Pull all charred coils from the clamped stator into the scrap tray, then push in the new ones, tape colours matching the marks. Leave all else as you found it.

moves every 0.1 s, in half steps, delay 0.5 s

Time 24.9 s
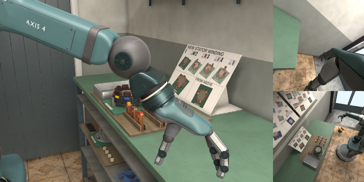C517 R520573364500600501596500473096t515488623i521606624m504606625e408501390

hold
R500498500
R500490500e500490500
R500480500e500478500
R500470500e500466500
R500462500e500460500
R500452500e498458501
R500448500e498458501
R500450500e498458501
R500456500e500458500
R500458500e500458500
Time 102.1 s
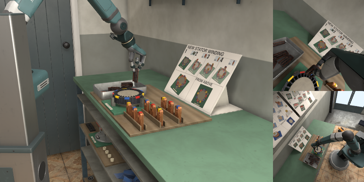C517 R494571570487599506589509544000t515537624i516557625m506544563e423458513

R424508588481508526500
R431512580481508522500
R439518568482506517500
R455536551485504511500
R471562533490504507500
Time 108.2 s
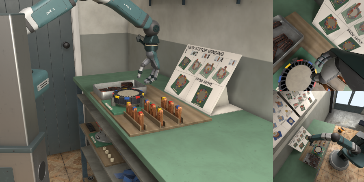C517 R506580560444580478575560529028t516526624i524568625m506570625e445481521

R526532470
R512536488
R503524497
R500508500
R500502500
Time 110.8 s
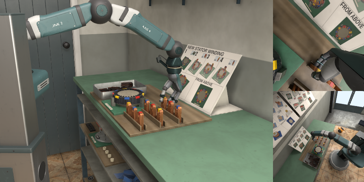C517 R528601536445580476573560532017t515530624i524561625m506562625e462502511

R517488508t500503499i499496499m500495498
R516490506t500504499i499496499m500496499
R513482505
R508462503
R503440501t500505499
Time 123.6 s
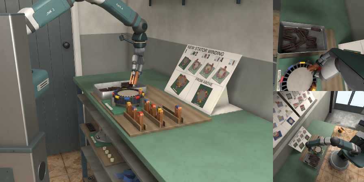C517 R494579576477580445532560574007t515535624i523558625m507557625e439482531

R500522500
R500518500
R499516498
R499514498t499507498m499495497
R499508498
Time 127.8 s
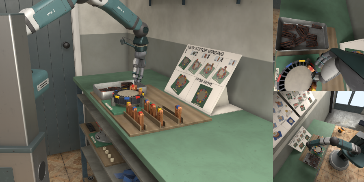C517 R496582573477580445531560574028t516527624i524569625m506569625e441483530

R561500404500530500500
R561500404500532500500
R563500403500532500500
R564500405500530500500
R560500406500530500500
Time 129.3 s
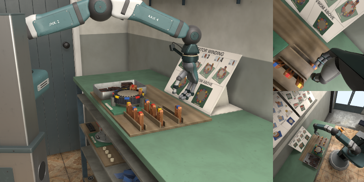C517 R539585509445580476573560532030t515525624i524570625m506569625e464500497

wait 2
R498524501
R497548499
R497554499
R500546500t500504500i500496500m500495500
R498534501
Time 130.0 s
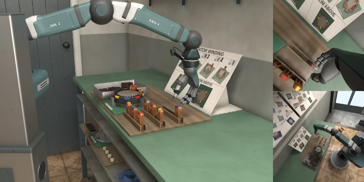C517 R540588509445580476573560532030t515525624i524570625m506569625e465502497

R500520500t500504500i500496500m500495500
Rt500503500i500496500m500495500
R500502500t500503500i500496500m500495500
Rt499503500i500496500m500497500
Rt499498500i500495500m500500499
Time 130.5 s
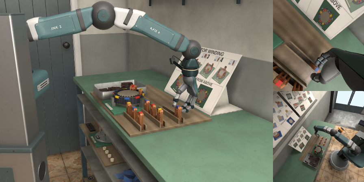C517 R539598509444580476573561532028t515525624i524569625m506568625e466507497

Rt500503499i500499499m500497498
Rt501507498i499499499m500495498
Rt501511497i499498499m500494498
Rt501509498m500493498
Ri500497499
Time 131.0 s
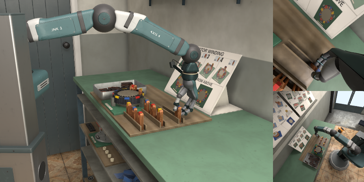C517 R539601509445580476573560532018t515529624i524563625m506562626e467509497

R501492502t500505499m500492497
R505484502i499496499
R513484505i499497499
R516488506t500505499i499496499
R514490507
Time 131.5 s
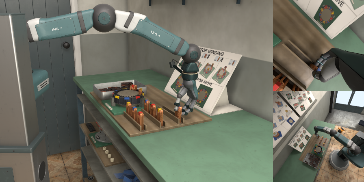C517 R539601509445580476573560532014t516533623i523562625m506563626e467509497

R511482506t501505498m499497499
R508462503m499497499
R503440501t500505499
R499424503i500497499
R495420504
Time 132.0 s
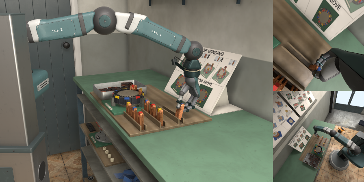C517 R542598510445580476573560532009t516535623i523560624m507558624e468512497

R487434519m500496499
R476454538
R460478560500498500500t500506498
R446492578i500496500
R435498594500498500500
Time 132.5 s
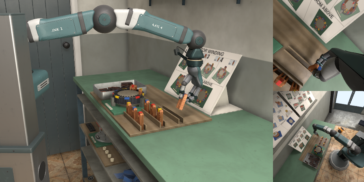C517 R544586511445580476573560532008t516535623i523559624m506558624e467509497

R430500602500496500500i500496499
R430500605m500495499
R430500605500498500500
R430498605500498500500
R430498602500498500500
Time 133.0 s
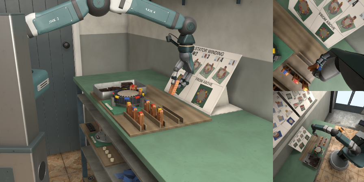C517 R535576523445580476573560533008t516535623i523559625m506558625e460494503

R439500588500498500500
R452504568500498500500
R471514542
R484524523
R493518510
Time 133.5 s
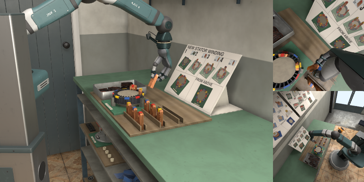C517 R515576551446580474572560535008t515535623i524558625m506557626e450483516

R499506503
R500500500500500500500
hold
hold
R503512501500496500500
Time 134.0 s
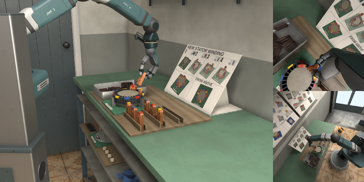C517 R504579567446580473572560536008t515535623i524558625m506557626e445482523

R505524502500494500500
R505528502500494500500
R504526500500494500500
R502520499
R499518498
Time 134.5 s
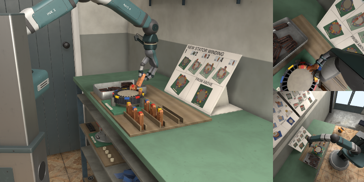C517 R503580567446580473572560536008t515535623i524558625m506557626e445483524

R497516499
R497514499
R497508499
R497504499t501507498m500495497
R495504498
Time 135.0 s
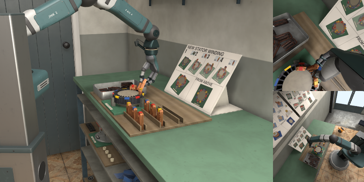C517 R504587567448580471570560539008t515535623i524558625m506557626e447487525

R492504497
R489504496
R489504494t501506499m499498499
R489504494t500502500i500499500m500499500
R487504495t500499500i500501500m500501500
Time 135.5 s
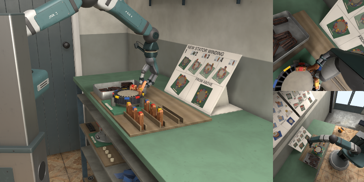C517 R504589567448580471570560539007t515535623i524557624m507556625e447488525

R487504495t500498499i500503500m500502500
R487504495t500496500i500505500m500504500
R495504498t500495500i500507501m500508500
Rt499494501i500507501m500509500
R503502501t500498500m500505500
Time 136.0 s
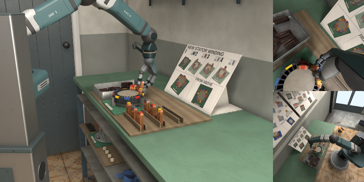C517 R502589566448580471570560539010t516533624i524557624m507557625e446486525

Ri500501500m500501500
Rt500501500
hold
hold
R511498504
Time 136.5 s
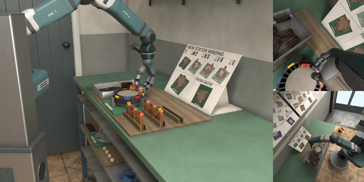C517 R500590565448580471570560539026t515526624i524566625m507567625e446485525

R519496509
R517506508
R506514504
R501514502
R500512500
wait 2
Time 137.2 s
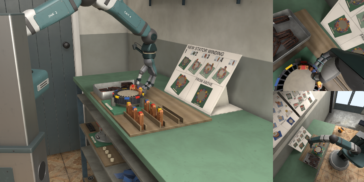C517 R503590566448580471570560539025t515527624i524567625m507567625e447487525

Rt500504500
hold
R497502499
R497480499t500505499
R497456495t500502499i500503500m500502500
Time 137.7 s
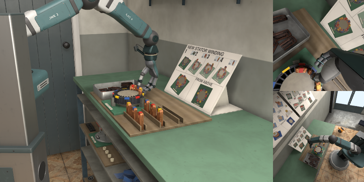C517 R504592567448580471570560539028t515524625i524567625m507567625e448489526

R501444478500502500500t500499499
R505448454500504500500t500497500
R509468428500504500500
R510488407500506500500
R509498390500508500500t500499500
R510502383500508500500
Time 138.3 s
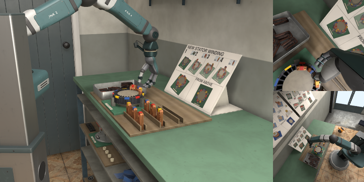C517 R504586566448580471570560539026t515528624i524568625m507568625e447487525

R510508398500508500500
R509516423499506503500
R503532454
R502540479500502500500
R501526493
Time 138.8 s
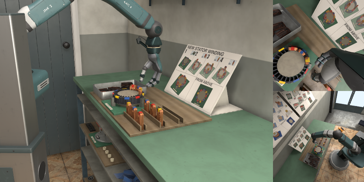C517 R506581543446580474572560535029t515525624i524569625m507569625e446477514

R499510498
hold
hold
hold
R500524500
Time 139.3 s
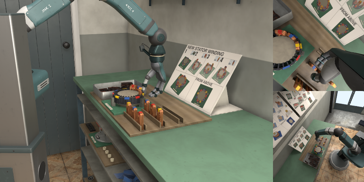C517 R508588528445580476573560532030t515525624i524569625m507569625e449477506

R497546499
R497552499
R498546501t500504500i500495500m500496500
R498532501
R500520500i500495500m500495500
R500510500t500503500i500495500m500495500
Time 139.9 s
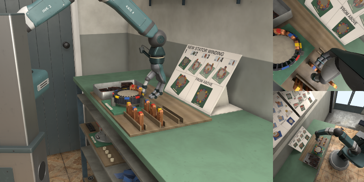C517 R508590528445580476573560532030t515525624i524569625m507569625e450478506

Ri500495500m500495500
Rt500503500i500495500m500495500
Rt500499500i500499500m500499500
Rt500504499i499498499m499498499
Rt501509498i499497498m499496498
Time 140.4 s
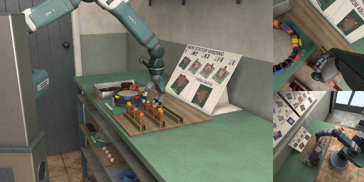C517 R508601528445580476573560532022t515528624i524565625m507565625e453483507

Rt501510497i499496498
Rt501508498m500494498
R499498498i499495499m500493497
R502492499
R506484504
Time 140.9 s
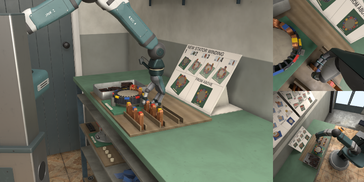C517 R508601528445580476574560532017t515529624i524561625m506562626e453484507

R511484506
R516488506
R516490506t500505499i500496499
R513484505t500505499m500498500
R508466503t500505499m500498500
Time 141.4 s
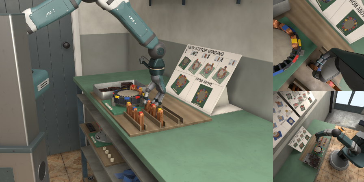C517 R509600528445580476574560532013t515533623i523560625m507562625e453483507

R503446503t500506499i500496499m500497499
R500428500m499496499
R498420501i499495499
R496430500500510500500t500507498m499495499
R490448502500524500500m500495498
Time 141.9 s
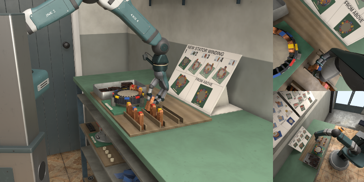C517 R512596530445580476573560532009t515535623i523558625m507558624e454484507

R484472503501540502500
R476492505499554503500
R469500503501566502500
R465498505500574500500
R463498506500578500500
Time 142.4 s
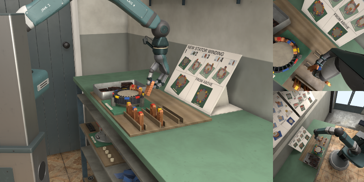C517 R511578530444580479575560528008t515535624i523557625m506557625e448475506

R461500507500580500500
R460500505500580500500
R459500506500578500500
R458500508500578500500
R459500510500578500500
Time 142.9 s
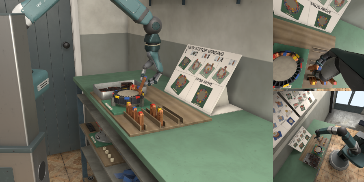C517 R504575532441580514578560482007t515535624i523557625m506557625e441468504

R459498510501580502500
R459498510499576503500
R464500508501566502500
R472504506500552500500
R485514505500532500500
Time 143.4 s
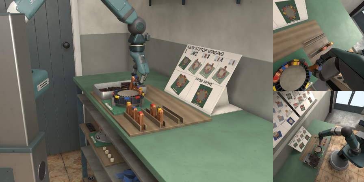C517 R494576536467580550545560434007t515535624i523557625m506557625e432460502

R493524503499516503500
R496520502499506503500
R498508501500502500500
hold
hold
